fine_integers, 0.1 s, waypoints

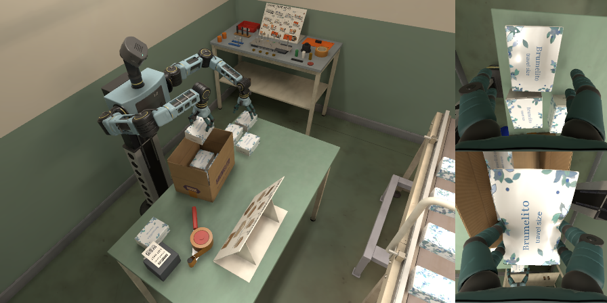R 390 65 335, -13 -2 -99, -98 -14 14, 70, tips 18 -41 131, 19 45 131, -19 46 131, -19 -45 131. L 387 504 105, 0 0 -100, 100 3 0, 112, tips 19 68 130, 19 -68 130, -19 -68 130, -19 68 130. Base. Camera 1196 -818 1338, -41 56 -72, 84 54 -6
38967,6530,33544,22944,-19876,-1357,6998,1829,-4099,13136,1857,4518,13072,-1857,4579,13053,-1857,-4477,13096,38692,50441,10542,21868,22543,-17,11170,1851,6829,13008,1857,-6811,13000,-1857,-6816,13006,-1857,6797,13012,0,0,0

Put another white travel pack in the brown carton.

38565,6755,31295,22899,-19934,-1306,5552,1843,-3762,13128,1857,3864,13128,-1857,4132,13126,-1857,-4046,13102,38831,50414,8938,21808,22538,-31,11170,1851,6827,13011,1857,-6783,13002,-1857,-6794,13006,-1857,6817,13016,10,-38,12
